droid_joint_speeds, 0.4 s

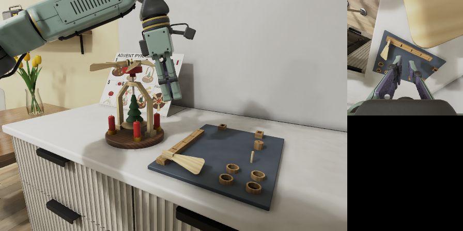R joints -48 108 66 88 68 100 17, 749 -42 174, 11 -20 -97, 91 40 2, 16. Torso joints 619. Base. Camera 284 -284 268, 86 43 -28, 46 -89 2

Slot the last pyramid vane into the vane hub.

[-0.10, -0.34, 0.07, 0.56, 0.04, -0.05, 0.55, 0.86, 0.000, 0.000, 0.000, 0.000]
